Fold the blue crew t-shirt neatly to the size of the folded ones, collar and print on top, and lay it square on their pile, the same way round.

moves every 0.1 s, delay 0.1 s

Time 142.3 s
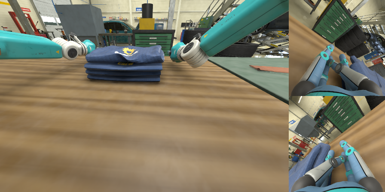C534 R539526391492514599501599486000t500521612i518500630m500524630r482500631e579468299 L433524411528514595503401513000t500480613i518500631m500476630r482500631e407499291 E500534

Rt500502498
Rt500505495
Rt500502498
Rt500505495
Rt500502498
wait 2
R500498501 L501499499
R499499502 L503499499
R498500503499500500500 L504499499
R498500504 L504499498
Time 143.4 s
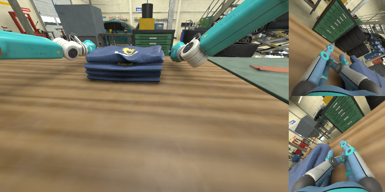C534 R539526392492514599501599486000t500521612i518500630m500524630r482500631e578469299 L433524411528514595503401513000t500480613i518500631m500476630r482500631e407499291 E500534

R498499505499499500500 L504499498
R497500504499499500500 L505499499500501500500
R496499504499499500500 L506498499
R496500504 L506498499
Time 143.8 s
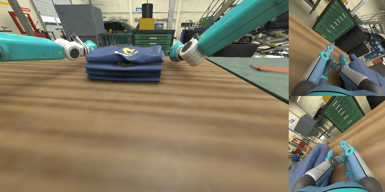C534 R539526394491515598501599485000t500521612i518500630m500524630r482500631e577470299 L435525411529514595503401513000t500480613i518500631m500476630r482500631e408500291 E500534

R496499504499500500500 L507500498
R496499504 L507498498500501500500
R495498503499499500500 L506498498m500504500
R494498502 L505497499t500497497
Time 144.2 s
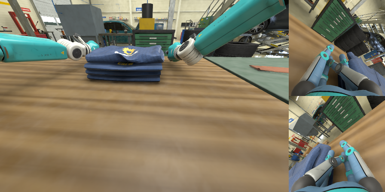C534 R537527396491517598501599483000t500521612i518500630m500524630r482500631e575471299 L438525411530514594503401514000t500480613i518500631m500476630r482500631e409501291 E500534

R494497503500499500500 L507498499500501500500t500496497m500505500
R493497502 L507498499t500497497m500505500
R493497501501499500500 L506497499t500495496
R493496500t500503497m500496500 L507498498500501500500t500497497m500504500
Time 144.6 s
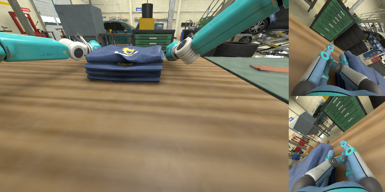C534 R534526398489517598502598483000t500521612i518500630m500524630r482500631e573472299 L441525411531514594504401513000t500480613i518500631m500475631r483500631e410501291 E500534

R494496500500499500500 L507498498t500495496
R494496500t500504497 L507497499t500496497
R494496500 L506497498t500497497m500505499r499500500
R494496500501499500500m500495500 L506497498500501500500t500495495m500506499
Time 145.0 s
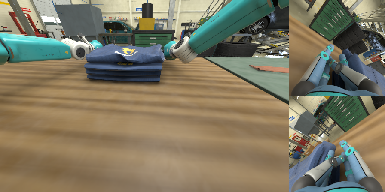C534 R531526398488517598502599483000t500521612i518500630m500525631r482500631e571472299 L443525410531514594504401514000t500480614i518500631m500473632r483500631e411501291 E500534

R495495500 L505498499t500495496m500505499r498500500
R496496499 L505497499
R496496499501500500500m500495500r499500500 L506497499t500495496r495500500
R496497499t500504497r498500500 L505498499r494500501
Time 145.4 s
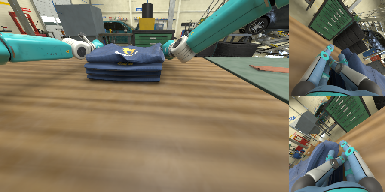C534 R529524399487516598502599484000t500521613i518500630m500526632r484500630e570472299 L445524410532514594504401514000t500480613i518500631m500474632r486500630e411502291 E500534

R497498500m500495499r496500500 Lr492500501
Rm500493499r494500501 L504500499r491500502
R498499499500499500500t500504497m500492499r492500502 Lr491500502
Rr491500502 Lm500506499
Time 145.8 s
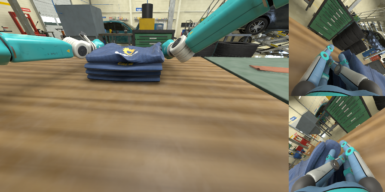C534 R529524399487515598502599485000t500519614i518500630m500529632r487500629e570472300 L446523410532514594504401514000t500479613i518500631m500474632r485500629e412502291 E500534

R498499499500500500500r491500502 Lm500507499
Rr491500502 Lr492500502
Rr490500502 Lm500506499
R499500499r490500502 L501501499m500505499r492500502
R502500498r490500502 L498501499r492500502
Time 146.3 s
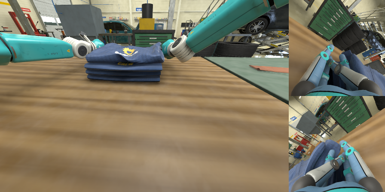C534 R529524399487515598502599485000t500519614i518500630m500528632r485500630e570472300 L446523410532514594504401514000t500480613i518500631m500474632r483500630e412502291 E500534

R506500497r490500502 L493501500
R508499497500501500500r491500502 L489501500
R511499497 L486500499501499501500r495500501
R513498497500502500500r497500500 L486498499r504500499
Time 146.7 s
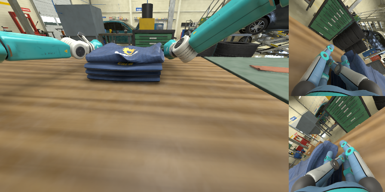C534 R531524398487515598502599485000t500519614i518500630m500528632r476500632e572471299 L443524410532514594504401514000t500479613i518500631m500474632r475500632e410500291 E500534

R514498496r503500499 L486498499500498500500r507500499
R514497496500501500500r507500499 L486497499500498500500
R514497497500502500500t500504497r506500499e506495500 L487498498500498500500
R512497497 L487497499
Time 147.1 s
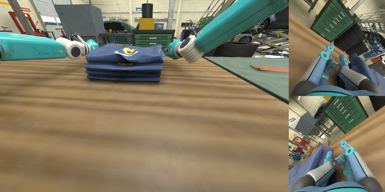C534 R537524397489516598502599484000t500519614i518500630m500528632r478500631e576470299 L437524410530514594504401513000t500479613i518500631m500474632r482500631e408500291 E500534

R511497497 L487497499500499500500
R510498496500501500500m500494499 L489497499500499500500
R507498497t500503497 L494497499500499500500m500504499
R503497498501501500500m500494498 L496498499t500497497
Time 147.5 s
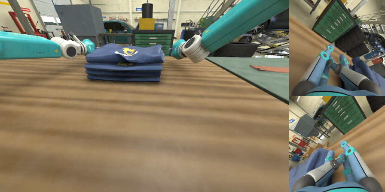C534 R541523396491516598501599484000t500519615i518500630m500528632r482500631e579468299 L432523410528514595503401513000t500479613i518500631m500474632r482500631e405499290 E500534

R501498499t500502498m500495498
Rt500506495m500496498
Rt500506494 Lt500499499m500504499
R500497498499500500500 L501497497m500505499
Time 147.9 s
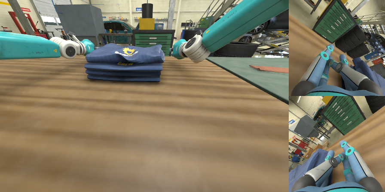C534 R542523396492515599501599485000t500519614i518500630m500526632r482500631e580468299 L431523410528514595503401514000t500479613i518500631m500474631r482500631e404499290 E500534

R500493495m500495498 L501493494499500500500t500499499m500504499
R501488492498501499500t500503497 L499489490497499501500
R501485490497501499500t500504496 L497485488497499501500
R501483489497501500500t500502499m500496499 L497484488497499501500
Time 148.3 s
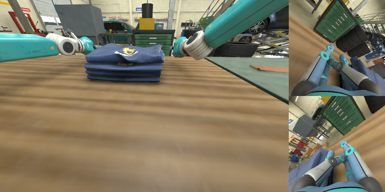C534 R542520393493517598502598483000t500521612i518500630m500524630r482500631e581464298 L431521408527517595504401516000t500480613i518500631m500476631r482500631e402503287 E500534

R500483488497501500500 L498483487497499501500t500498498m500504500
R500482488497501500500t500502498 L499482486496499501500
R500481487496500499500 L498481485496499501500
R500479486496501500500e503473494 L498480484496499501500t500497497m500503499
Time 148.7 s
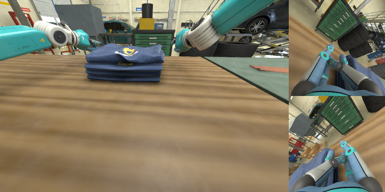C534 R542514389494522597501598478000t500521612i518500630m500524630r482500631e584456297 L430514402525522594505402522000t500480613i518500631m500475631r482500631e398507283 E500534

R499479485496501500500t500501499 L498480483495498501500
R498478485495501500500t500502498 L498479482495498501500
R499478484494501499500 L498479482495499501500m500503499
R498477484495501499500 L500478482494499501500
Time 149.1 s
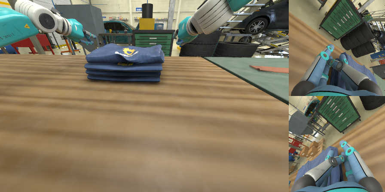C534 R542506383495529596501596471000t500521612i518500630m500524630r482500631e585445294 L429506395522529593506404528000t500480613i518500631m500475631r482500631e393507280 E500534

R497477483495502500500t500501499 L501476481494498501500m500504500
R496477483494502500500t500502498 L502477481494498502500
R494476483494501500500t500501499 L503477480494499502500
R493476483494501500500t500502498 L504477480494499501500m500504499
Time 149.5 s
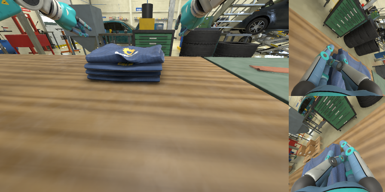C534 R540497376497537593501593463000t500521612i518500630m500524630r482500631e586433290 L429497388519538591507407537000t500480613i518500631m500475631r482500631e388504280 E500534

R493477483493502500500 L505476480494498501500m500503499
R492477483493502500500e497480488 L507476480494498501500m500503499
R491477482493502499500e500483488 L507477480494498501500
R490477482493502500500 L508477480493499501500t500498498m500503499
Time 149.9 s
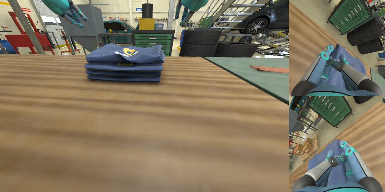C534 R537487369499546589500589454000t500521612i518500630m500524630r482500631e585423284 L432488379516546587508411545000t500480613i518500631m500475631r482500631e386499281 E500534

R490477482493502500500 L507478479493499501500t500497498
R490477483493501500500 L507478479493498502500t500498498
R491479483493501500500 L507479480493498502500m500504500
R493480484494502500500 L507479482493499501500
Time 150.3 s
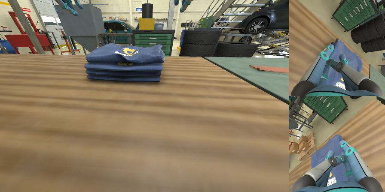C534 R533478361501555583499583445000t500521612i518500630m500524630r482500631e583415279 L435479371513555583508416554000t500479612i518500631m500475631r482500631e386492284 E500534

R492481484494502500500 L506480482494499501500t500498498
R491481484493501500500 L506481482494498501500m500503499
R492482484493501500500 L507482483493498501500m500503499
R493483485494501500500 L507482484493499501500t500498498
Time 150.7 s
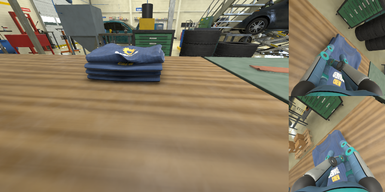C534 R529471355503563578498578437000t500521612i518500630m500524630r482500631e581409274 L437472363510563577508422562000t500480613i518500631m500475631r482500631e388484287 E500534

R493485486494501500500t500501499m500497499 L506484485494499501500
R492485487494501500500t500502498 L506485485494499501500m500503499e502479504
R493486488494501500500t500501499 L506486486494499500500e499475502
R494487488495501500500t500502498 L505486487495499500500e499476501
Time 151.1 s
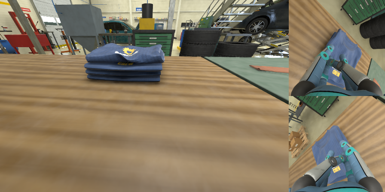C534 R526465349504570572497572430000t500521612i518500630m500524630r482500631e581406271 L440466357508570571508428569000t500480612i518500631m500476631r482500631e390477289 E500534

R494488489496501501500t500501499 L504488488495499500500m500503500e499480500
R495491492497500501500t500502498 L503490491496499501500e500485500
R498495495498500500500t500502499 L502494495t500498498
R500498498t500502498 L501498498
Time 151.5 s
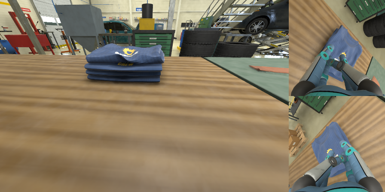C534 R524462345503574567496568426000t500521612i518500630m500524630r482500631e580405269 L441462353506574567507433574000t500480612i518500631m500475631r482500631e389468290 E500534

Rt500502499
Rt500502498
Lt500500501i501500500m500502500r499500500
Lt500518512i513500502m500491501r487500501
Lt500545519i533500500m500472499r468500500
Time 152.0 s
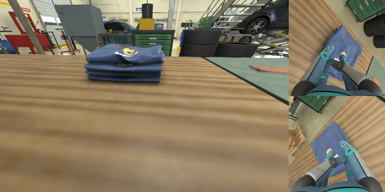C534 R524462345504574567496567426000t500521612i518500630m500524630r482500631e580405269 L441462353506574567507433574000t500481614i518500631m500475631r482500631e390468290 E500534

Lt500571515i546500495m500458494r452500495
Lt500574502i543500491m500459491r453500491
Li531500491r466500491
Lt500525493i519500492r481500492
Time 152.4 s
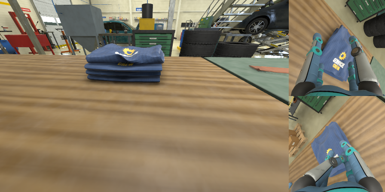C534 R524462345504574567496567426000t500521612i518500630m500524630r482500631e580405269 L441462353506574567507433574105t500555630i559500630m500436627r441500629e390468290 E500534

Lt500511495m500495498
Rm500496499 Li506500496
Rt500499500i502500500m500498499r499500500 Lr498500499
Rt500481513i513500502m500510501r487500502
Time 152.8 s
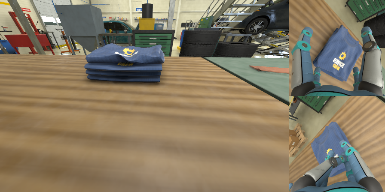C534 R524462345504574567496567426000t500521612i518500630m500524630r482500631e580405269 L441462353506574567507433574126t500572624i571500624m500427623r428500623e390468290 E500534

Rt500454520i533500500m500529500r467500500
Rt500430517i543500496m500544495r453500495
Rt500423500i543500492m500542492r457500491
Rt500445492i530500491r470500491
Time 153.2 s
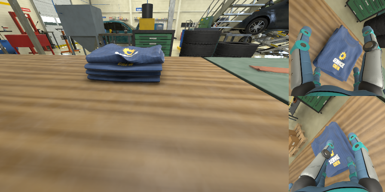C534 R524462345504574567496567426072t500468633i549500631m500553629r449500631e580405269 L441462353506574567507433574126t500573623i573500623m500427623r428500623e390468290 E500534

Rt500471492i517500494m500514495
Rt500490496
hold
R500498497t500500499 L500498497
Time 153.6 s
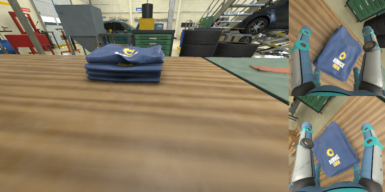C534 R524462345504574567496567426126t500427624i572500624m500573623r428500623e580405269 L441462353506574567507433574126t500573623i573500623m500427623r428500623e390468290 E500534

R501496492499500500500m500499500 L499496492e492493495
R502494486 L497494486499500500500e488486492
R502492482499500500500e504493489 L496492481e486483490
R502491480499500500500e505491488 L495491479498500500500e486483488
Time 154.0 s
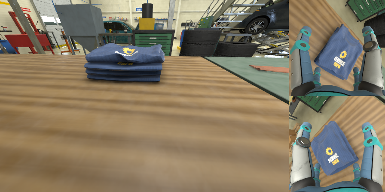C534 R524460341504575566496566425126t500427623i572500623m500572623r427500623e581404268 L441460349506575566507434574126t500573623i573500623m500427623r428500623e387464288 E500534

R503491479499500500500e507492488 L495491478e485482487
R503492477498500500500e508494488 L495491476498500500500e486483486
R504491477498500500500e508494487 L495490475e486482485
R503490476498500500500 L494490475498500500500e486483484
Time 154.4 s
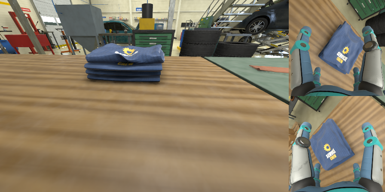C534 R526457333504576565496565424126t500427623i572500623m500572623r427500623e584401262 L439457340506576564507435576126t500573623i573500623m500427623r428500623e381457282 E500534

R503490476 L495491475498500500500e488482484
R503491478498500500500 L495491476498500500500e489483484
R503492480 L495491478e491487486
R502493481 L496492481499500500500e492487486
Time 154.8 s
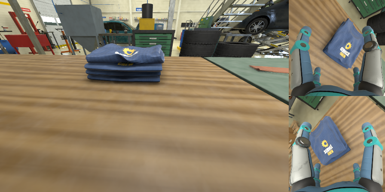C534 R527454323504578563496563422126t500427623i572500623m500572623r427500623e587398257 L436454329506578563507437577126t500573623i573500623m500427623r428500623e375450276 E500534

R502493484499500500500e508500495 L497493483499500500500e493487487
R502494488e508502499 L497494487499500500500
R501497494 L499497493
R500499498
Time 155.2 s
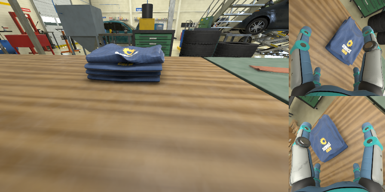C534 R528451317504578562496562422126t500427623i572500623m500572623r427500623e590398254 L435452323506579562507438578126t500573623i573500623m500427623r428500623e372445271 E500534

hold
hold
hold
hold
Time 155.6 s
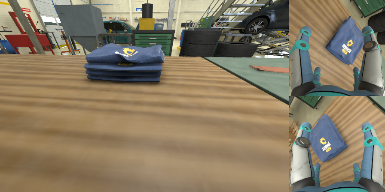C534 R528452317504578562496562422126t500427623i572500623m500572623r427500623e590398254 L435452323506579562507438578126t500573623i573500623m500427623r428500623e372445270 E500534

hold
hold
hold
hold
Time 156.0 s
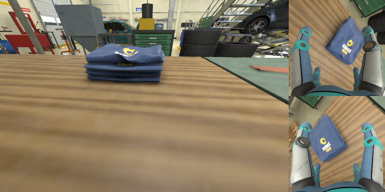C534 R528452317504578562496562422126t500427623i572500623m500572623r427500623e590398254 L435452323506579561507438578126t500573623i573500623m500427623r428500623e372445270 E500534

done
